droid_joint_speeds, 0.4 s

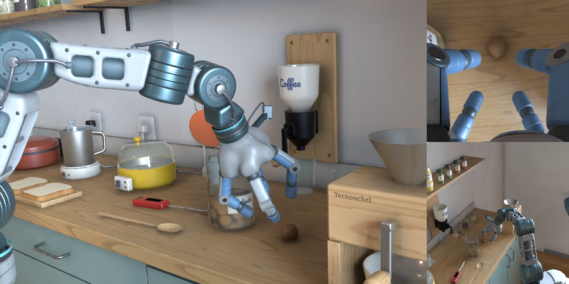R joints -41 90 20 88 -26 45 112, 597 -191 97, 47 -8 -88, -67 -68 -30, 65, tips 0 -41 157, 43 0 158, 0 43 158, -43 0 158. Torso joints 538. Camera -124 -701 389, 74 65 -20, 65 -76 -6

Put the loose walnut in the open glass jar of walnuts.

[0.03, -0.04, 0.21, -0.25, -0.12, 0.10, 0.12, 0.70, 0.000, 0.007, -0.001, -0.017, 0.000, -0.003, 0.000, -0.017, -0.003, 0.017, 0.000, -0.003, 0.000]
